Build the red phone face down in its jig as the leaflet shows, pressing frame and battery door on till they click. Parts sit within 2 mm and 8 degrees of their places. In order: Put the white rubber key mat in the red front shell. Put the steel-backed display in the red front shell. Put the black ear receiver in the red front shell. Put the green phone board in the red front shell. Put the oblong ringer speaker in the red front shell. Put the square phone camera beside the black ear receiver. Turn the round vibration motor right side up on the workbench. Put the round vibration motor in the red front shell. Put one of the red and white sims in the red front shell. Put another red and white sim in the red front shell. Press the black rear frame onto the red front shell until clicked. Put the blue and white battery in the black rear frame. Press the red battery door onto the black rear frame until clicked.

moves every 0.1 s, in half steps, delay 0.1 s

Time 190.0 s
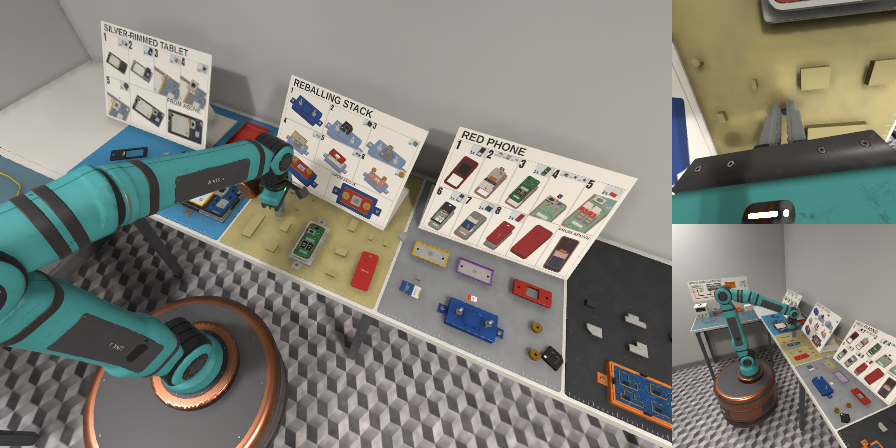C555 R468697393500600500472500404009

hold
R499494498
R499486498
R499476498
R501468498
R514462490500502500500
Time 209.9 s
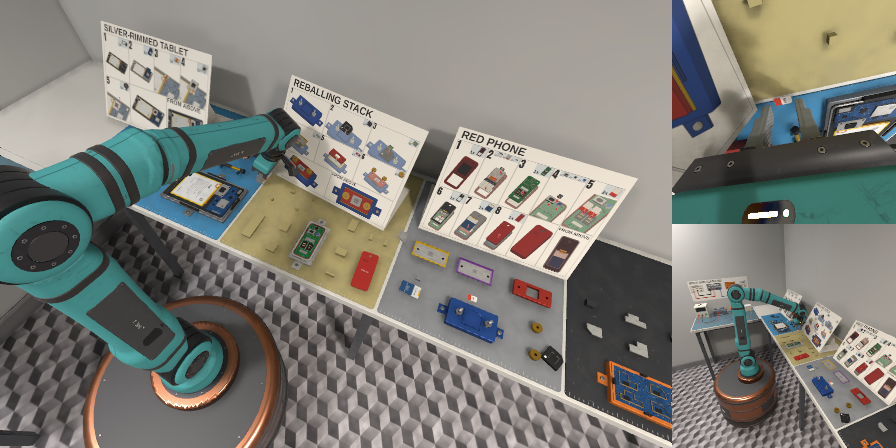C555 R451694425467593515459500409032

hold
hold
R499504498
R497512499
R497514499
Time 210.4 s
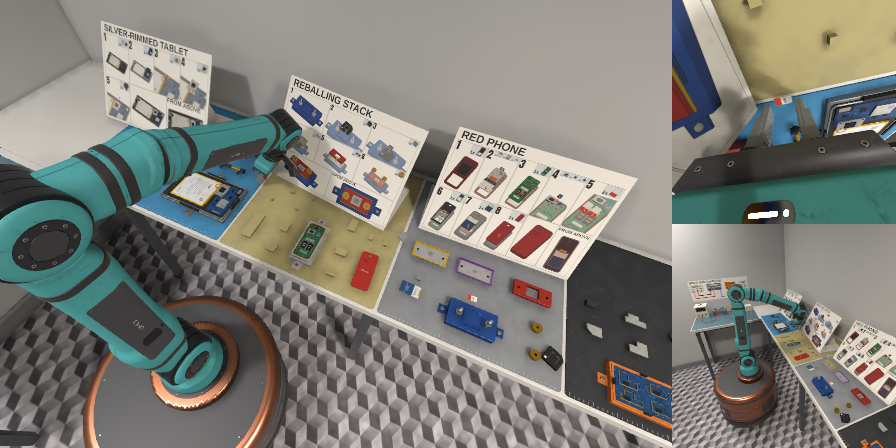C555 R451694425466593515459500409032

R497514499
R497510499
R497506499
hold
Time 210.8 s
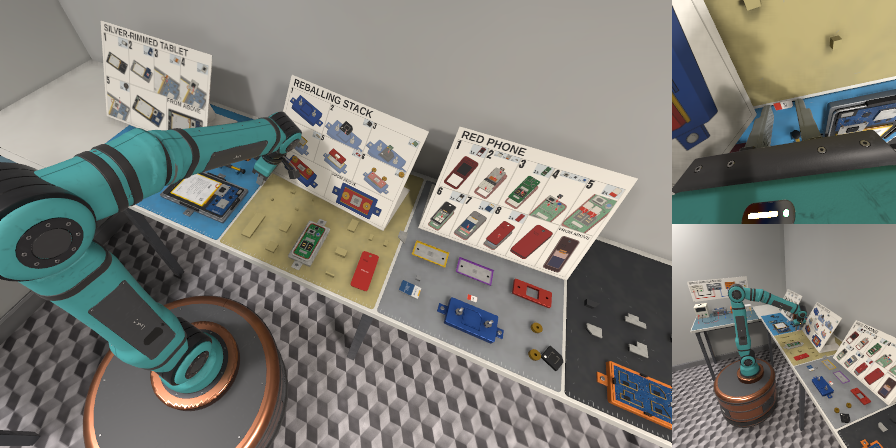C555 R451696425466593515459500409032

hold
R499500498500500500490
hold
hold
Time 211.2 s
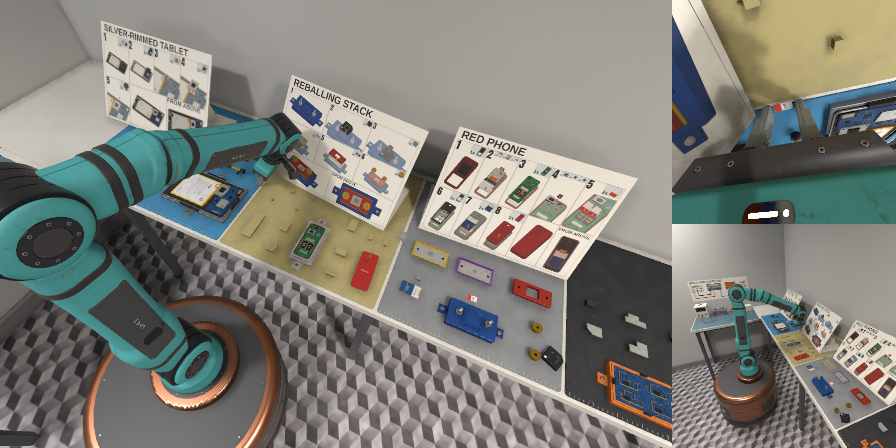C555 R451697425466593515459500409024

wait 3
R500494500
R502488499
R503478497
R506468493
